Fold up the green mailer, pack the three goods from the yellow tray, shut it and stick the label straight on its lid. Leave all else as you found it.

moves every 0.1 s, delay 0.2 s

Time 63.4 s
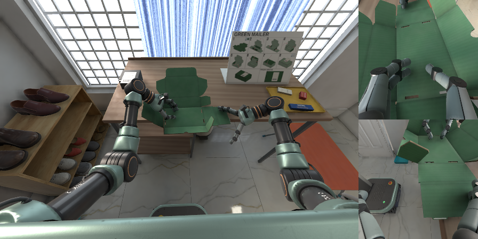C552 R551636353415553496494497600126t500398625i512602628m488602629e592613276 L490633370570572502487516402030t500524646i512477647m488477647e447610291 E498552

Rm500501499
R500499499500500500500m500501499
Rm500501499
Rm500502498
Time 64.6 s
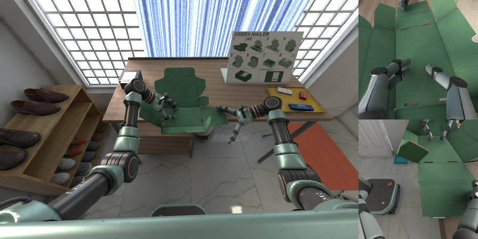C552 R550636353415553497494496600126t500398625i512602628m488601629e591614276 L490632369570572502487516402030t500524645i512477647m488477647e447610291 E498552

hold
hold
Rm500499500
Rm500498502
hold
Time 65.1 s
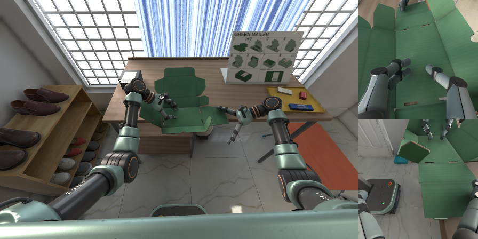C552 R550636353415553497494497600126t500398625i512602628m488605627e591614276 L490632369570572502487516402030t500524645i512477647m488477647e447610291 E498552

Rm500499501 L499499498
L499498498
hold
L499499499
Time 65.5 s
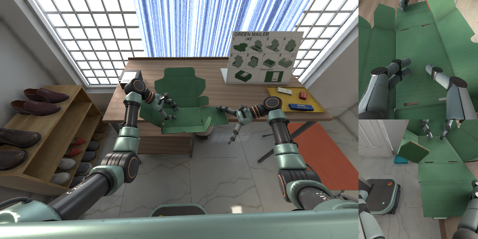C552 R550636353415553497494497600126t500398625i512602628m488603628e591614276 L490632369570572502487516402030t500524645i512477647m488477647e447610290 E498552

Rm500499501
Rm500498501
R496500499499500500500
R491501498498499500500
R486501497497499500500
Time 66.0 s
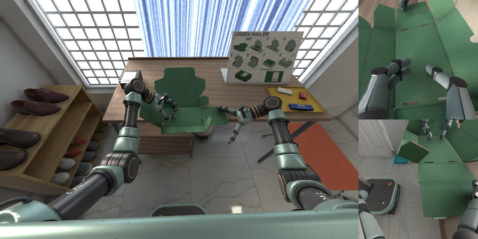C552 R550636353415553497494497600126t500398625i512602628m488602629e591614276 L490632369570572502487516402030t500524645i512477647m488477647e447610290 E498552

R482502497
R483502498
R486502498
R492502498m500500499
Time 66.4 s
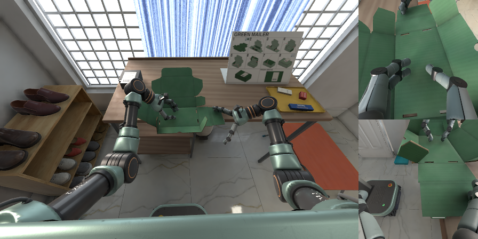C552 R544636353415553496494497600126t500398625i512602628m488602629e588615276 L490632369570572502487516402030t500524645i512477647m488477647e447610291 E498552

hold
Rm500501499
R498501498
hold
Rm500501499 L499500498
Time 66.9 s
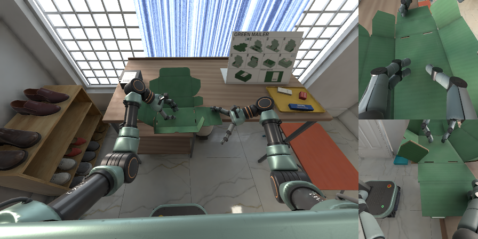C552 R542636352415553496494497600126t500398625i512602628m488602629e586616276 L490632369570572502487516402030t500524645i512477647m488477647e447610291 E498552

L500501497
R498498499 L500503496
R498493500 L500506495499500500500
R496486503494501503500 L499507496
R493478508489504506500 L499507497
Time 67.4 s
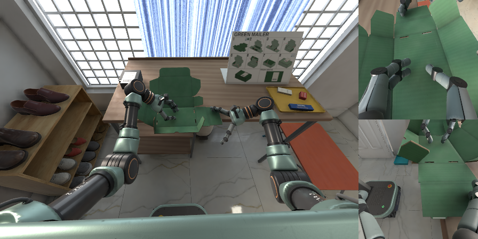C552 R541636352415553496494498600126t500398625i512602628m488602628e586616276 L490633368570572502487516402030t500524645i512477647m488477647e447611290 E498552

R489476515483507511500 L499508497
R486477522478510515500m500501499 L499508498499500501500m500501500
R486478528474512517500 Lt500502501
R487480532473512518500 Lm500502500
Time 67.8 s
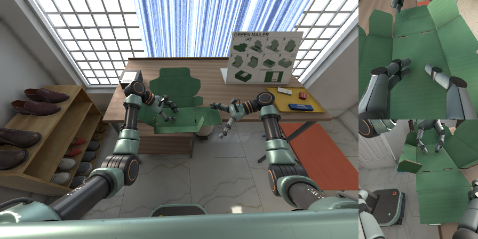C552 R539628356411544494499512599126t500398625i512602628m488602629e584614282 L490633368570571503487516402030t500523645i512477647m488476647e447612289 E498552

R488481535472513519500
R490482536471514519500 Lt500503502m500503500
R492485536473513518500
R494488536475512517500
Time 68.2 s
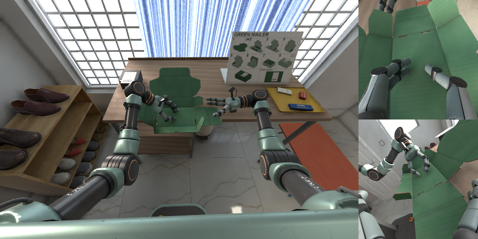C552 R533619370401517498507551586126t500398625i512602628m488601629e578609292 L490633368570571502487516402030t500523645i512477647m488476647e447612289 E498552

R496490531478510514500 Lt500504502
R498494521485507509500 Lm500504499
R499496512492505506500
R499498505 Lt500505501m500504499
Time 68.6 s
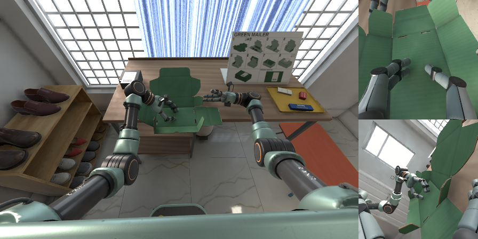C552 R531613385401494513503580560126t500398625i512602628m488601629e574602300 L490633368570571502487516402030t500523645i512477647m488476647e447611290 E498552

R500500501499501500500
hold
Lt500505502m500504500
R499499499 Lt500505502
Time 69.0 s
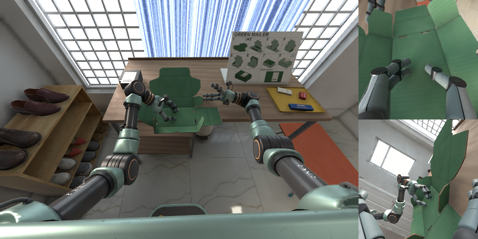C552 R530612388402489518501585553126t500398625i512602628m488601629e573601301 L490633368570571502487516402029t500523645i512477647m488477646e447611290 E498552

hold
R498500499 Lt500506502
R495500499
R491500499 Lm500503499
R484501499 L500509497
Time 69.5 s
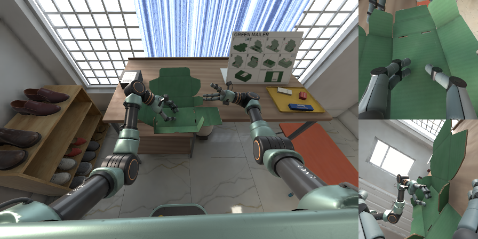C552 R530612388402490518501585553126t500398625i512602628m488601629e573602301 L490633368570571502487516402030t500523645i512477647m488477647e447611290 E498552

R479502499
R476501499500499500500
R476501497501499500500 Lt500507502
R479500494502498499500
